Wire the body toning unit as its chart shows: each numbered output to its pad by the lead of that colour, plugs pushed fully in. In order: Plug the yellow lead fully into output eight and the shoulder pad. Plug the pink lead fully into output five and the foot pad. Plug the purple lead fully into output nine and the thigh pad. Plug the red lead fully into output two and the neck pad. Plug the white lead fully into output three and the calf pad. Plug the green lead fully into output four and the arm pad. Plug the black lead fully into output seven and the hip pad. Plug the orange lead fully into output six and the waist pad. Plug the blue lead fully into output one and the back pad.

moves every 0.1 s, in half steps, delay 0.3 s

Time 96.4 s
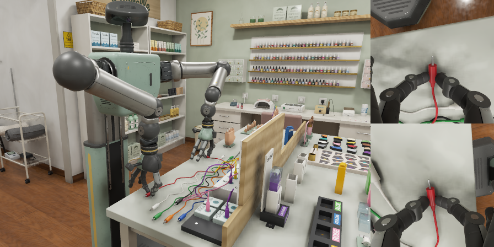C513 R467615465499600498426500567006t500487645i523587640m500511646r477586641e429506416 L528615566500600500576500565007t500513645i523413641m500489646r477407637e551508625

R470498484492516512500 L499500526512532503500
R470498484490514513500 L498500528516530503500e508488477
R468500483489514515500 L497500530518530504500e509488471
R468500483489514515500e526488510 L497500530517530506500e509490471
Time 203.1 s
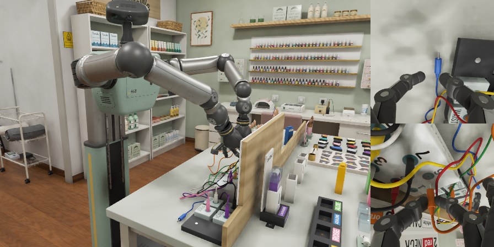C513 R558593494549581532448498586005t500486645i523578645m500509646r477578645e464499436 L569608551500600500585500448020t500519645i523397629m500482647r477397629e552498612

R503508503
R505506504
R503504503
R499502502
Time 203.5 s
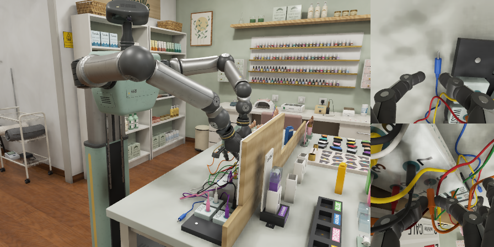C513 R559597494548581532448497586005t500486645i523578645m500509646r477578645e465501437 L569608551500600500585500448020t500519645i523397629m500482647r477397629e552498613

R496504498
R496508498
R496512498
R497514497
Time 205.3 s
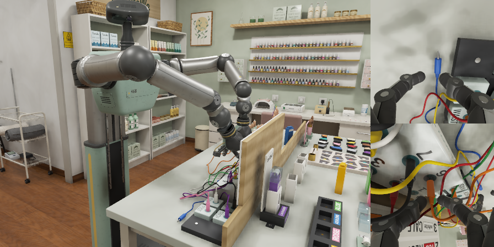C513 R560594494548581532448497586016t500482645i523598633m500517647r477602630e465500437 L569607551500600500585500448020t500519645i523397629m500482647r477397629e552498613

Rt500505500m500495500
Rm500495500
Rt500505500m500495500
Rt500505500m500495500
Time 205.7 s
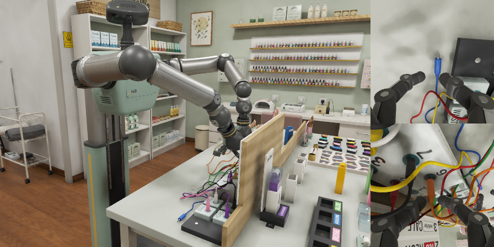C513 R560594494548581532448497586014t500483645i523602630m500515647r477603629e465500437 L569608551500600500585500448020t500519645i523397629m500482647r477397629e552498612

Rt500505500m500495500
Rt500505500m500495500
Rt500503498m500494497
Rt500511495i500495504m500483492r500497503
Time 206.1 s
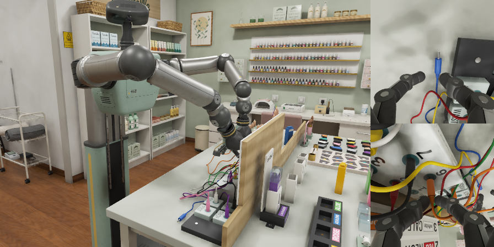C513 R560594494548581532448497586004t500488645i523602629m500510647r477603629e465500437 L569608551500600500585500448020t500519645i523397629m500482647r477397629e552498613

Rt500517492i500494505m500474486r500494505
Rt500518491i500494505m500473485r500492506
R495506498i500494505r500493505
R493514497i500494505r500494505
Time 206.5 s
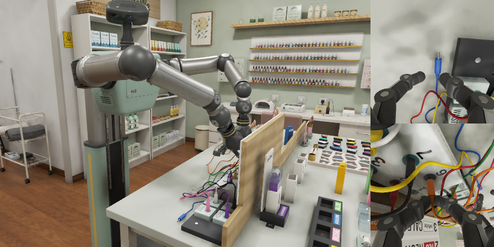C513 R560594494548581532448497586001t500490645i523599632m500508647r477601631e465500437 L569608551500600500585500448020t500519645i523397629m500482647r477397629e552498613

R494520495i500493505r500493504
R494528495499500502500i500493504r500493504
R492532494i500493504r500493504
R489536495i500493504r500493504e506512505
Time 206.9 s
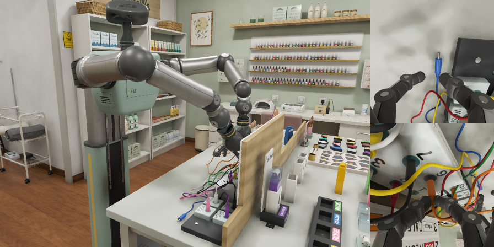C513 R559595494549581533448497586000t500491644i523593637m500509647r477593637e465501437 L569607551500600500585500448020t500519645i523397629m500482647r477397629e552498612

R489534495i500493504r500493504e506510505
Ri500493504r500493504
hold
Ri500496501r500496502
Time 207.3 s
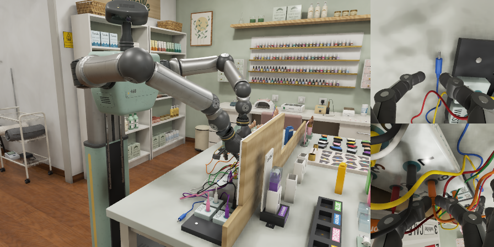C513 R559597494550580533448497586000t500491644i523584642m500509647r477584642e465502437 L569608551500600500585500448020t500519645i523397629m500482647r477397629e552498612

Ri500498500m500473486
R493518497t500510495i500506497m500481490r500505497
R495510498t500498499i500517490m500496497r500514492
R493498497t500490501i500518489m500506500r500523485
R489486495t500489501i500513491m500508500
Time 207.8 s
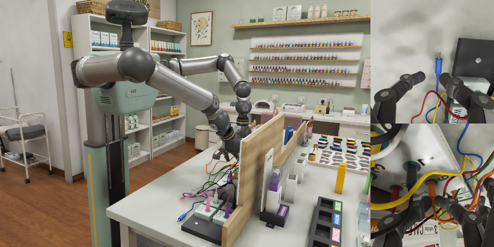C513 R559597494550580533448497586000t500491644i523578645m500510647r477578645e465502437 L569608551500600500585500448020t500519645i523397629m500482647r477397629e553498612

R486470487t500489502i500510493m500508501r500512491
R484456482t500495501i500507495
R487452476i500505496m500502500r500502498
R492454470
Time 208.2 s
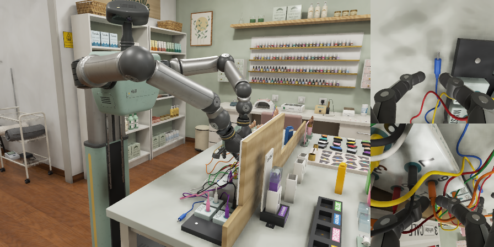C513 R558595493548582532448497586014t500483644i523596634m500515646r477599632e464499436 L570608551500600500585500448020t500519645i523397629m500482647r477397629e552498612

R488452459499498502500t500501500m500499500
R477456450496494505500i500503498r500502498e472460489
R454472442490490508500r500504497e471458491
R431490433483484514500i500502498
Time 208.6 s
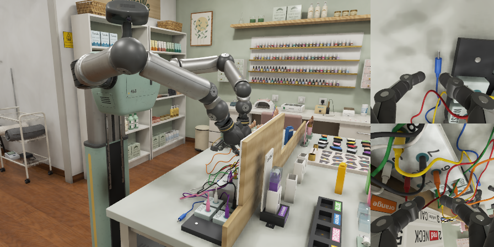C513 R556585487548582532448497586020t500480645i523600631m500518646r477601631e458493432 L569607551500600500585500448020t500519645i523397629m500482647r477397629e552498613

R420500430482482516500r500502498
R422502429482482516500
R422504429483482518500e469488486
R423502432484482517500e469494486
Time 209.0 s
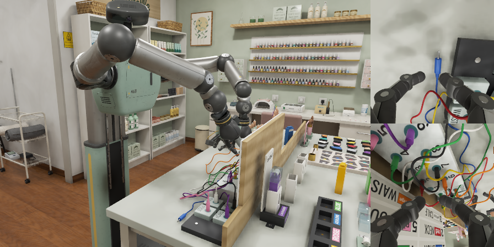C513 R545581473539588528441500581019t500481645i523602629m500518647r477602629e450485429 L569607551500600500585500448020t500519645i523397629m500482647r477397629e552498613

R424502435482482516500e470500484
R423502434482482516500e473500488
R422502431481482518500e474506486
R422504431481482518500e476502489
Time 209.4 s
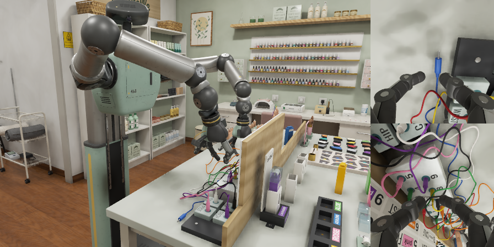C513 R528582458525595521430502572019t500481645i523602629m500517647r477603629e441483425 L569608551500600500585500448020t500519645i523397629m500482647r477397629e552498613

R426506435482482516500e478506490
R428512436482482516500e480506491
R440528448485486513500
R453544459489490510500e498526490
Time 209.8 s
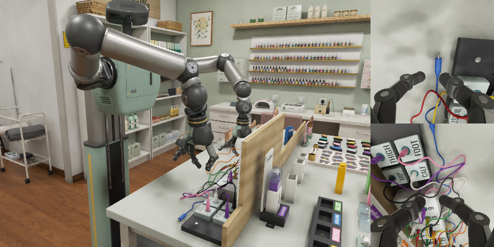C513 R511582443510599511421502561019t500481645i523602629m500517647r477603629e434483422 L569607551500600500585500448020t500519645i523397629m500482647r477397629e552498613

R468556474492494507500e505542489
R484560486
R495560496497498501500
R497560501 L497498501
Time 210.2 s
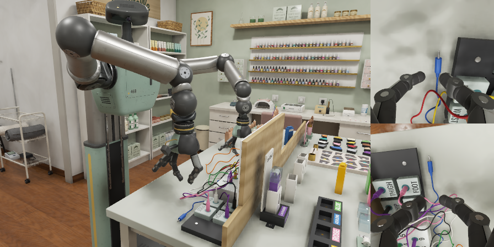C513 R500588433502600502415500553019t500481645i523602629m500517647r477603629e431486420 L569607551500600500585500448020t500519645i523397629m500482647r477397629e552498613

R498552504
R499544502
R499526502
hold
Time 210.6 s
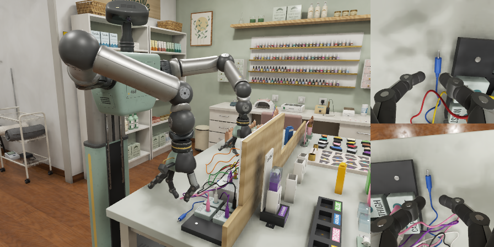C513 R498603431500600500414500552019t500481645i523602629m500517647r477603629e434495419 L569607551500600500585500448020t500519645i523397629m500482647r477397629e552498613

hold
hold
hold
R500512500e507516499 L501512498500496500500
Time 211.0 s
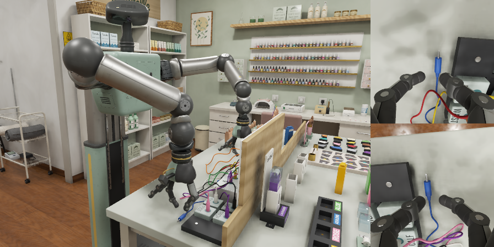C513 R498608431500600500414500552019t500481645i523602629m500517647r477603629e435497419 L569607550500600500585500448020t500519645i523397629m500482647r477397629e552498613

R500524500e507530499 L503526497500492500500
R498528499e505532498 L503530497
R498524499e510520502 L500524500500496500500
R498518499e510512502 L500516500
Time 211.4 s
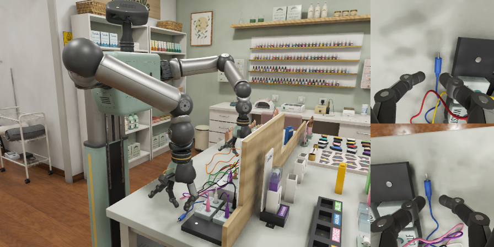C513 R498609431500600500414500552019t500481645i523602629m500517647r477603629e435498419 L569608550500600500586500449020t500519645i523397629m500482647r477397629e553499612

R497516503 L497516503
L497508501
hold
hold
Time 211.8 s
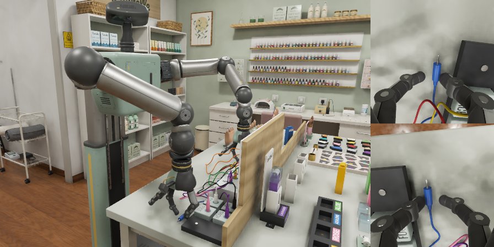C513 R498615431500600500414500552019t500481645i523602629m500517647r477603629e436504419 L570615550500600500588500452020t500519645i523397629m500482647r477397629e553502610

R499500502 L499502502
R499498502t500502500m500498500 L499498502t500499500m500501500
R499496502t500505500m500495500 Lt500495500m500505500
Rt500505500
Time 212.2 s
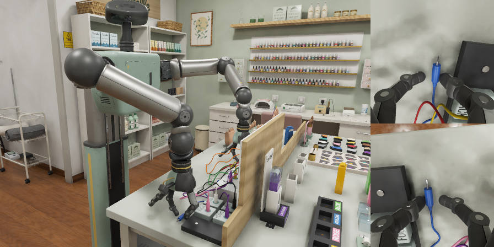C513 R498615431500600500414500552018t500481645i523602629m500517647r477603629e436504419 L570615550500600500588500452020t500520645i523397629m500482646r477397629e553503610

Rt500505500m500495500 L497498503
R497498501t500503499i500499501m500495498r500499501 Lt500495500m500504500
Rt500501500i500501500m500499500r500501500 Lt500498499i500501501m500504499
Rt500502499m500497499r500499500 Lt500496499i500505504m500507498r500503503
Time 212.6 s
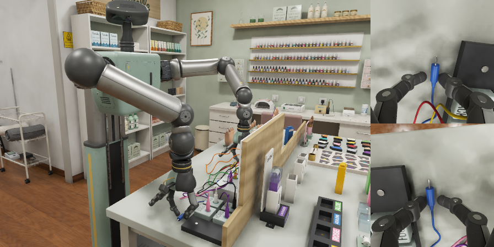C513 R498615431500600500414500552011t500485645i523602629m500513647r477603629e436504419 L570615550500600500588500452013t500516645i523397629m500486646r477397629e553502610

Rt500505498i500497503m500494498r500497503 Li500506505r500506505
Ri500494505r500495505 Lt500496499i500506505r500507506
Ri500494505r500496504 Li500506505
Ri500495504r500496503 Li500506505r500505504
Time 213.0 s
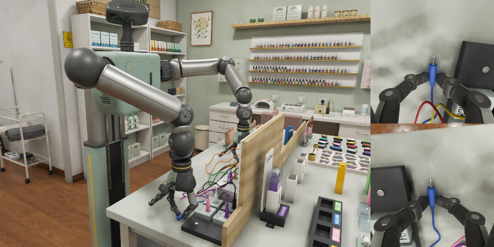C513 R498615431500600500414500552008t500486645i523603629m500512647r477603629e436504419 L570615550500600500588500452008t500514644i523399630m500488646r477398629e553502610

Ri500495504 Li500507505r500503502
Ri500495504r500498502
R495498502 L497498503
R481498509500506500500i500499501m500494498r500501499 L483498514500494500500i500502501r500503502
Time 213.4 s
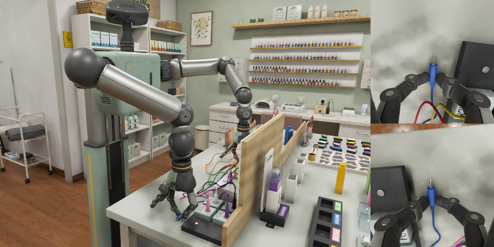C513 R498615431500600500414500552006t500487644i523596635m500511646r477595636e436504419 L570615550500600500588500452007t500513645i523406637m500489646r477405636e553502610

R461498517500512500500 L465498528500488500500i500502501r500504503
R442498526500518500500 L450498541500484500500
R429498531500522500500i500501499r500498502 L443498549500480500500e490518559
R424498531500524500500e447502487 L439498551500478500500i500501501r500501500
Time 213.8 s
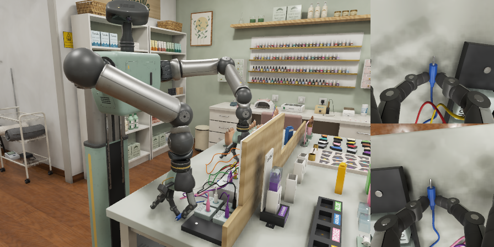C513 R496615432500600500416500554006t500487644i523593638m500511646r477593637e432504417 L568615552500600500589500455007t500513645i523411640m500489646r477408637e553503614

R427498530500524500500e450500490 L438498553500478500500r500499499
R429498531500524500500r500499500e447510491 L441498552500480500500
R426500532500524500500r500501499e442524491 L441500552502480501500r500502501
R425500529501522503500r500501499e442526493 L440498549500480500500
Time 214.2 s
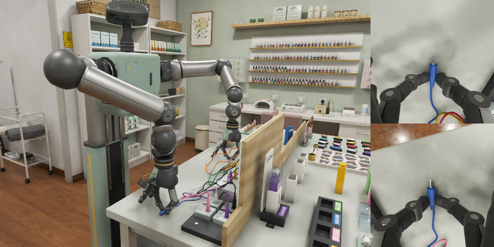C513 R481615438500600500426500567005t500487644i523591639m500510646r477592638e420504414 L555614562500600500595500469007t500513645i523412640m500489646r477411640e550505627

R425502529501522503500r500497501e453518498 L437498550502480501500
R429502529493520510500r500497502e489508499 L441500548511480501500
R438502529489518519500r500496502 L447498539521484498500
R453504527487514525500r500497502e578488507 L455502530529490498500
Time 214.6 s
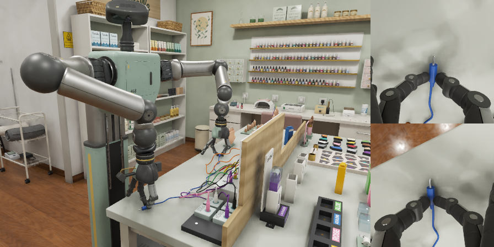C513 R465615445500600500439500579002t500488644i523590639m500509646r477592638e407509413 L542615573500600500599500484007t500513645i523413641m500489646r477412640e546507638

R461504522484510530500t500502500e606484513 L465504524536492499500e536490398
R466504517483506532500e619482524 L469502519536494499500
R471504515485504528500e607486527 L473500516530496501500e520494404
R478504510489502519500e570494521 L479500512520496500500e513496438
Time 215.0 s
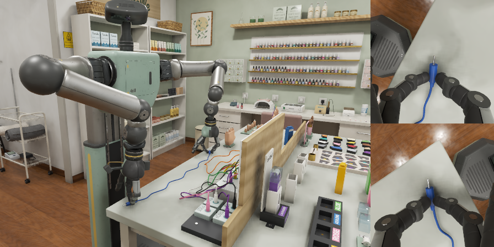C513 R453615451486599492449500586001t500489643i523590639m500508646r477587640e420507414 L532615582501599517600500494007t500513645i523413641m500489646r477412640e551505625

R489504504497502507500e523500506
Li500499499
Lm500506498
Lm500505498
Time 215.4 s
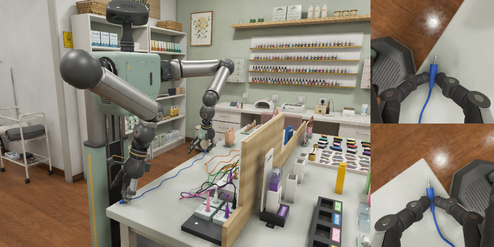C513 R449615453471594483452500588002t500489644i523590639m500508646r477586641e434505418 L528614585501594534600500498006t500513644i523413641m500489646r477412640e553504612

R492502503 L495500502i500498499m500504499r500499499
R482502510498500504500 L486500507502500501500t500498499i500498499r500498499
R474504513498500505500 L480500511504500500500i500498499r500497498
R474504514e519498507 L479500512504502500500i500499499e499496478
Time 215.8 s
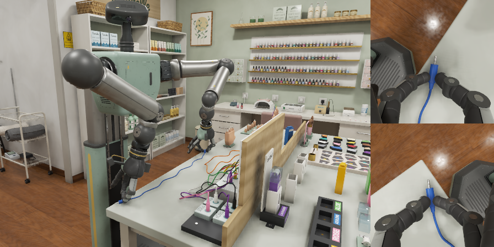C513 R448615453470594484452500588002t500488644i523590639m500508646r477586641e434505418 L527614585501594534600500498006t500513644i523412640m500489646r477413640e553505612

R478504514495500502500e537490515 L481502509505500494500e501486459
R487506509483500499500e562496528 L487504505507498484500e503494431
R495510506474500499500e588506543 L491506500511498476500e499506405
R498514505471502502500e606510562 L494510499515498476500e492508382
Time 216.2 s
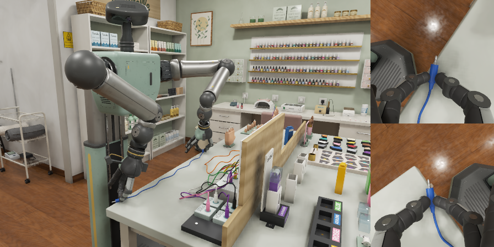C513 R444615456468593482452501588002t500488644i523590639m500508645r477586641e439504420 L524614587502593537600499497006t500513644i523410639m500489646r477410639e554504606

R498518505472504509500e609512574 L495514498521498479500e483512369
R498522504474506514500e603518582 L495518498525496483500t500497500m500505498r500501500e471518370
R499522502477506520500e588520582 L495518496527494488500i500501501m500506498r500502501e465520385
R500518504481508527500e572518577 L496518498530492496500t500496500i500502501r500502502e466518405
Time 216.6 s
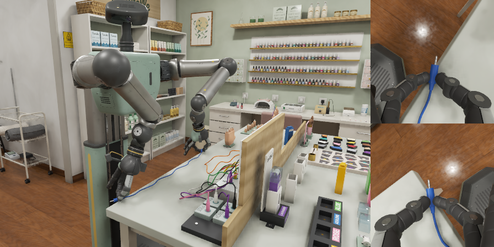C513 R443615456467587464453518586003t500488644i523590639m500508645r477586641e460504432 L523615587516587546598483498007t500513644i523410639m500489646r477410638e552504582

R500518504487508529500e558520571 L498518499530492501500i500503502r500502502e463516417
R499518502488508530500e548524568 L498518499531492503500e462524425
R499518502489508528500 L498518499530490503500
R499518502490510526500 L497520501528490502500
